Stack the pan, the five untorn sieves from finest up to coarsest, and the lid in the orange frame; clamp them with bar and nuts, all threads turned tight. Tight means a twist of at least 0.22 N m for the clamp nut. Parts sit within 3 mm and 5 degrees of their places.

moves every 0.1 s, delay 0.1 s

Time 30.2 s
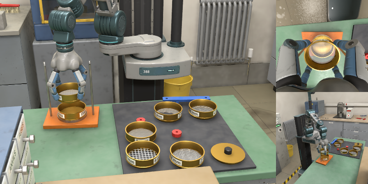C526 R434644550500600500574500433101t500440657i561500658m500560657r441500658e457541606

R501519500
hold
R501501500
hold
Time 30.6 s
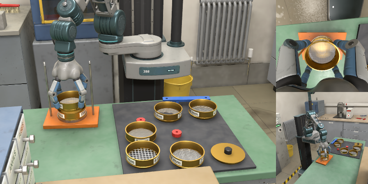C526 R434649550500600500574500433101t500440657i561500658m500560657r441500658e455543605

hold
hold
R501502499
R501504499m499476497
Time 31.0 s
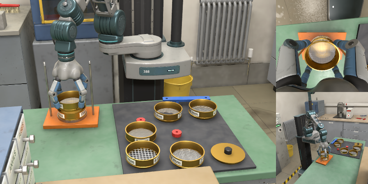C526 R434649550500600500574500433101t500440657i561500658m500560657r441500658e456543605

R501505499m499476497
R500505500m499476497
R500505500m499476497
R500505500m499476497
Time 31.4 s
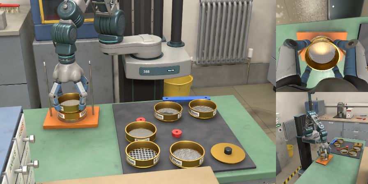C526 R434652549500600500574500433101t500440657i561500658m500560657r441500658e455543603

R500503500m499476497
Rm499476497
Rm499476497
Rm499476496
Rm499476496
Rt500507500i487500499m499488499r513500499
Rt500500501i501500500m500500501r501500500
R500500500t500498500i502500500m500502500r498500500
R500499500t500496500i504500500m500504500r496500500
R500493500t500490500i510500500m500510500r489500500
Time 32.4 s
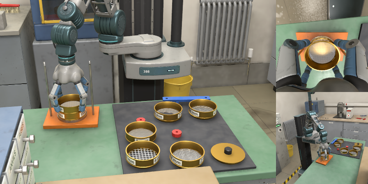C526 R434652549500600500574500433105t500438657i563500658m500562658r439500658e455544603

R500483500t500485500i516500500m500516500r483500500
R500471500t500489500i512500500m500513500r487500500
R500460500i506500500m500507500
R500451500
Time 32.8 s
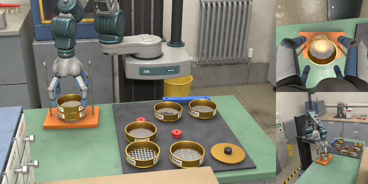C526 R434644549500600500574500433134t500423658i577500658m500576658r424500658e456542606

R500445500
R500442500
R500442499
R506444496
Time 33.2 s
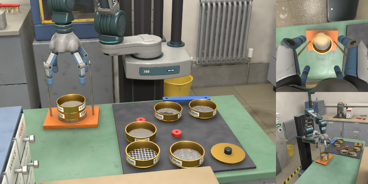C526 R434621549500600499574500433135t500423658i577500658m500577658r423500658e460537614

R516448491
R529459484
R541475477
R549489472
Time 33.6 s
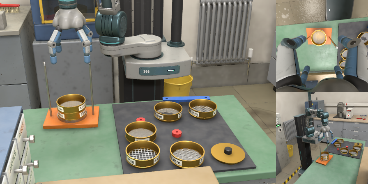C526 R442601545500600499574500432135t500423658i577500658m500577658r423500658e464536615

R552497471e512503479
R552502472
R550507472
R549513472
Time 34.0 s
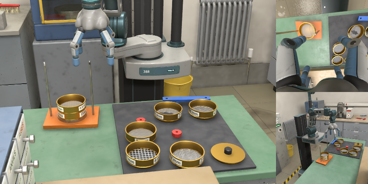C526 R463601533500600500574500432135t500423658i577500658m500577658r423500658e470536606

R547521473
R543529477
R539537479
R534543481
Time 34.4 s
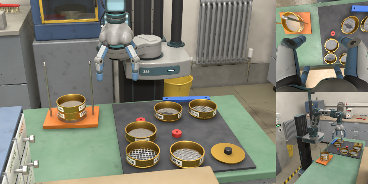C526 R484612522500600500574501433135t500423658i577500658m500577658r423500658e478539593

R528547484
R524550486
R522552488
R519550490
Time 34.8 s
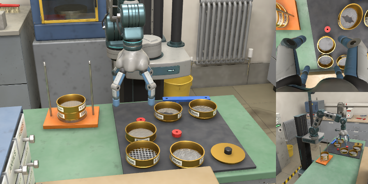C526 R494630516500600501574501433135t500423658i577500658m500577658r423500658e483542585

R514545493e506517481
R507538496e503514486
R501529499
R500519500
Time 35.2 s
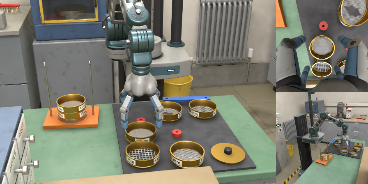C526 R499648513500600501574501433135t500423658i577500658m500577658r423500658e486549576

R500508500
hold
hold
hold
R500507500t500505500i496500500m500496500r504500500
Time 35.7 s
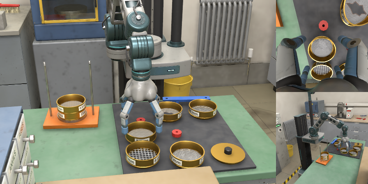C526 R499651513500600500574500433135t500423658i577500658m500577658r423500658e486550574

R499514500
R499519500t500505500i496500500
R500520499t500505500i496500500m500496500r504500500
R500518500t500505500i496500500m500496500r504500500
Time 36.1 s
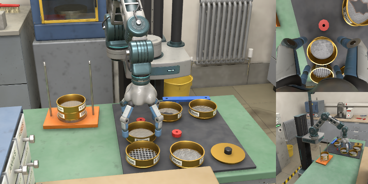C526 R499656513500600500574500433127t500428658i574500658m500574658r426500658e487552573

R500514500t500505500i496500500m500496500r504500500
R500507500t500505500i496500500m500496500r504500500
R500502500t500505500i496500500m500496500r504500500
Rt500505500i496500500m500496500r504500500
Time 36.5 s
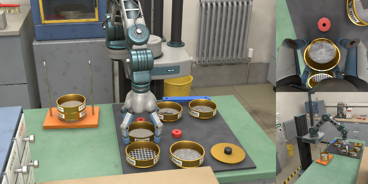C526 R499662513500600500574500433116t500434658i569500658m500570658r430500658e487554570

Rt500505500i496500500m500496500r504500500
Rt500499500i496500500m500496500r504500500
Rt500498500i495500500m500496500r504500500
Ri495500500m500496500r504500500
Ri500500499m500496500r504500500
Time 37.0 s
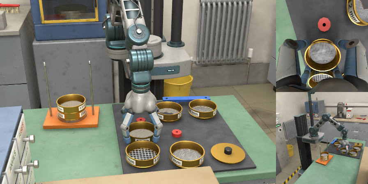C526 R499662513500600500574500433108t500437658i564500658m500564658r436500658e487554570

Ri501500500m500501500r505500500
Rt500501500i499500500m500499500r501500500
Rt500507500i489500500m500490500r509500500
Rt500513499i479500498m500480498r519500498
Rt500516498i473500496m500474496r526500496
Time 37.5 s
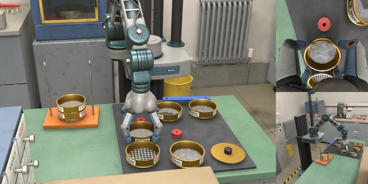C526 R499662513500600500574500433102t500439658i562500657m500561658r440500658e487554570

hold
hold
R500488500
R499476500
R497464501
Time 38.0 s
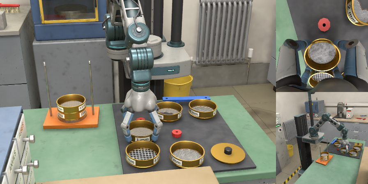C526 R499659513500600500574500433101t500440657i561500657m500560658r441500658e487553571

R494457503
R488451507
R482449510
R476450513
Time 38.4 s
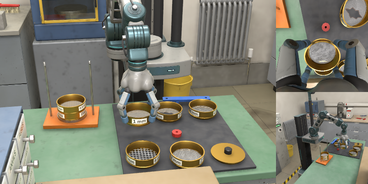C526 R495638516500600500574500433101t500440657i561500657m500560658r441500658e483545581

R473453515
R472454516
R471454516
R470454516e485494523
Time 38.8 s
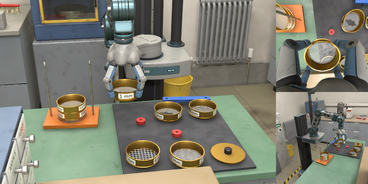C526 R483619522500600499574499433101t500440657i561500657m500560658r441500658e478539593

R468456517e486496522
R465459519
R463462520
R460467522
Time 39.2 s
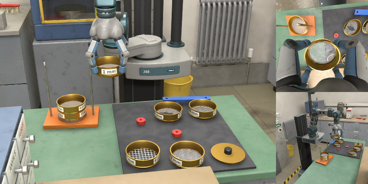C526 R471604529500600499574500433101t500440657i561500657m500560658r441500658e473538600

R457473524
R454482525
R453491526
R452501527
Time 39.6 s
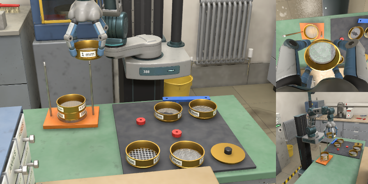C526 R450594540500600500574500433101t500440657i561500657m500560658r441500658e467536610

R454511526
R464527520
R475541513
R488551506
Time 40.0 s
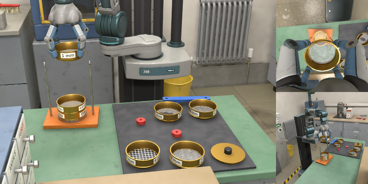C526 R435604549501600500574500433101t500440657i561500657m500560658r441500658e462536616

R497554502
R501555500
R501554499
R500549500e491507489
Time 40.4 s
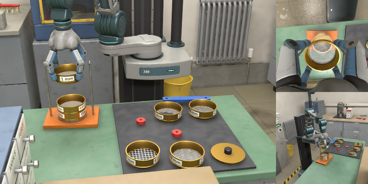C526 R434624549500600500574500433101t500440657i561500657m500560658r441500658e460537614

R501541500
R501531500
R501523499
R501513500
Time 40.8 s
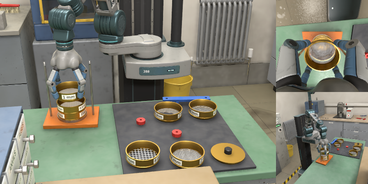C526 R434640549500600500574500433101t500440657i561500657m500560658r441500658e457540609

hold
hold
hold
hold
R500500500
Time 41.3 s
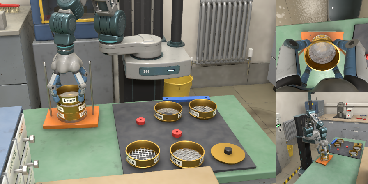C526 R434642550500600500574500433101t500440657i561500657m500560658r441500658e457541608

R500502499
R500505499
R500505500
R500505500
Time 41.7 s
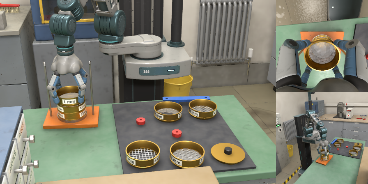C526 R434644549500600500574500433101t500440657i561500657m500560658r441500658e457541607

R500505500
R500504500
hold
hold
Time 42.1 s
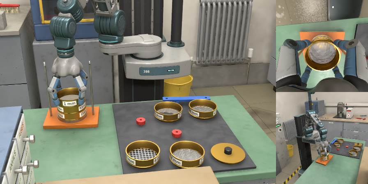C526 R434646549500600500574500433101t500440657i561500657m500560658r441500658e456541606

Rt500507500i487500499m500488499r512500499
R500500500t500499500i501500500m500499500r501500500
R500499500t500498500i502500500m500502500r498500500
R500497500t500496500i504500500m500504500r496500500
R500489500t500490500i510500500m500510500r489500500
R500479500t500484500i515500500m500516500r484500500
R500467500t500488500i511500500m500512500r487500500
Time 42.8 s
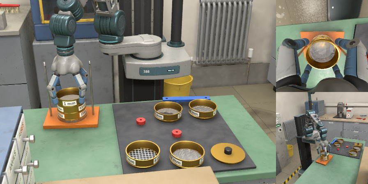C526 R434643549500600500574500433118t500431657i569500657m500568658r433500658e457541607

R500458500t500495500
R500450500m500501500r498500500
R501446499
R502445498
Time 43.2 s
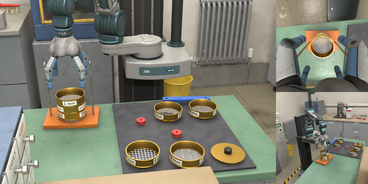C526 R434624549500600499574500433135t500423657i577500657m500577658r423500658e460538613

R506446496
R517454489
R530464480
R540479473
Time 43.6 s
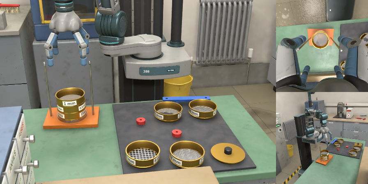C526 R439604546500600499574500433135t500423657i577500657m500577658r423500658e463536615

R546491469e510503478
R548500468
R547504469
R546508469
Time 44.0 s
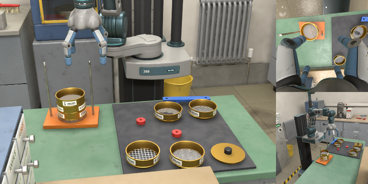C526 R457600534500600500574500432135t500423657i577500657m500577658r423500658e468537606

R545510470
R545514470
R545517470
R544520471
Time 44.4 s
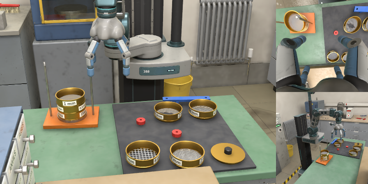C526 R478606520500600501574501433135t500423657i577500657m500577658r423500658e477539592

R542522472
R542524472
R541525472
R541526473
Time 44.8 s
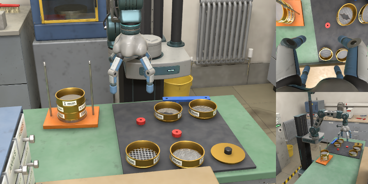C526 R494614509500600501574501433135t500423657i577500657m500577658r423500658e483543582

R541527473
R541527473
R541527473
R541526473e526525471
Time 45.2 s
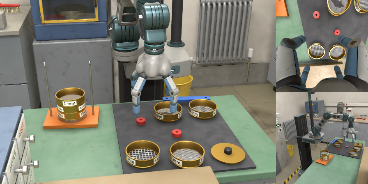C526 R513627497500600501574501433135t500423657i577500657m500577658r423500658e496552566

R541527473
R539528474
R537530475
R529531480
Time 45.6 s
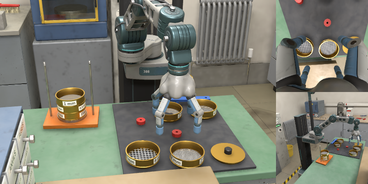C526 R528637487500600501574501433135t500423657i577500657m500577658r423500658e505561556

R520531486
R509527493
R503522497
R500512500
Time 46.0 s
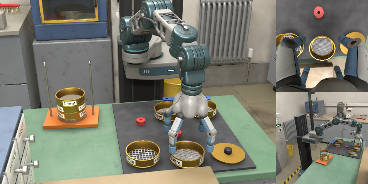C526 R535649482500600501574501433135t500423657i577500657m500577658r423500658e513570549

R500504500
hold
hold
R500507500t500505500i495500500m500496500r504500500
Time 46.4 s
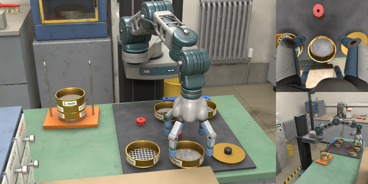C526 R535651482500600500574500433135t500423657i577500657m500577658r423500658e513571549

R500514501
R500519501t500505500i495500500m500496500
R500519500t500505500i495500500m500496500r504500500
R499517500t500505500i495500500m500496500r504500500
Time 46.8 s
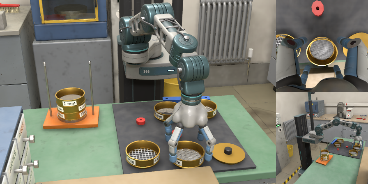C526 R535658482500600500574500433124t500429657i572500657m500573658r427500658e514573548

R499514500t500505500i495500500m500496500r504500500
R500507500t500505500i495500500m500496500r504500500
R500502500t500505500i495500500m500496500r504500500
R500500500t500505500i495500500m500496500r504500500
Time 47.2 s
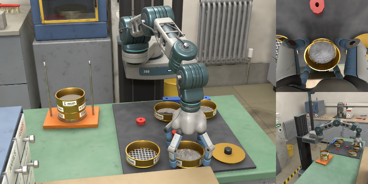C526 R535662482500600500574500433114t500435657i566500657m500569658r431500658e514575547

Rt500505500i495500500m500496500r504500500
Rt500505500i495500500m500496500r504500500
Rt500499500i495500500m500496500r504500500
Rt500498500i501500500m500495500r504500500
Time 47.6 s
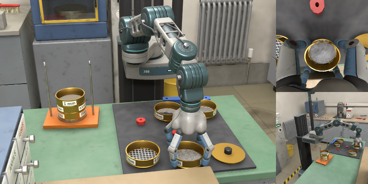C526 R535662482500600500574500433105t500440657i562500657m500564658r436500658e514575547

Ri501500500m500501500r504500500
Rm500501500r505500500
Rt500504500i493500500m500494500r505500500
Rt500511499i483500499m500484499r514500499
Rt500517498i474500497m500475497r523500497
Rt500516498i473500496m500474496r525500496
Ri474500496
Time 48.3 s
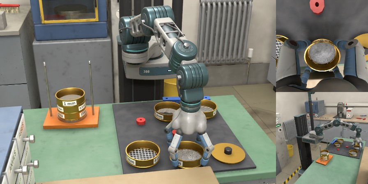C526 R535662482500600500574500433100t500441657i560500658m500561658r440500658e514575547

hold
R500493500
R500482500
R498469502e495489507
R493460505
R483457511
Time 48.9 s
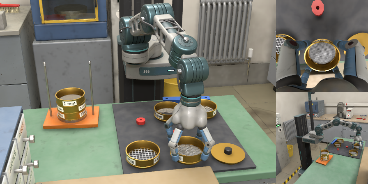C526 R534653483500600500574500433100t500441657i560500658m500561658r440500658e512570550

R474458517
R466462523
R460467527
R457472529
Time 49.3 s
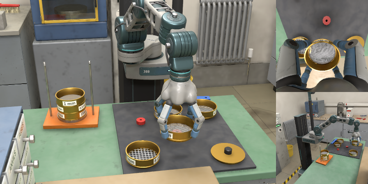C526 R523637490500600499574500433100t500441657i560500658m500561658r440500658e501557560

R457473529
R457473529
R458473529
R457473529
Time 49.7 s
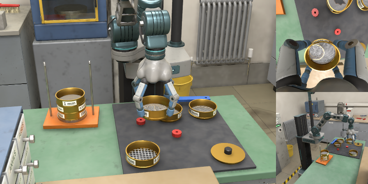C526 R507627500500600499574499433100t500441657i560500658m500561658r440500658e492549570

R457473529
R457473529
R457473529
R457473529
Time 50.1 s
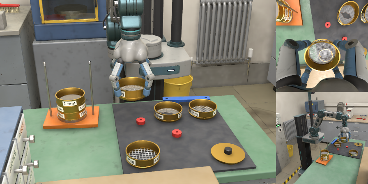C526 R488615514500600499574499433100t500441657i560500658m500561658r440500658e480541588

R457473528
R457474528e480495527
R456474529
R455475530
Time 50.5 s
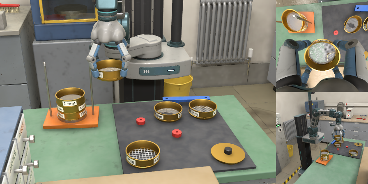C526 R472605524500600499574500433100t500441657i560500658m500561658r440500658e473538597

R456477529
R456481529
R454484531
R454495531
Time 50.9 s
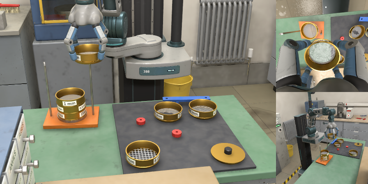C526 R453596537500600500574500433100t500441657i560500658m500561658r440500658e467536608

R458511528
R467529522
R480543513
R492552506
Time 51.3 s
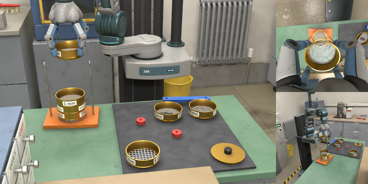C526 R436600548500600500574500433100t500441657i560500658m500561658r440500658e462536616

R499556501
R501553500
R501547500
R500538500
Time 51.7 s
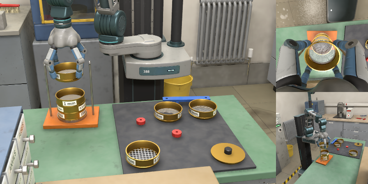C526 R434622550500600500574500433100t500441657i560500658m500561658r440500658e460537614

R500529500
R500518500
R501507500
hold
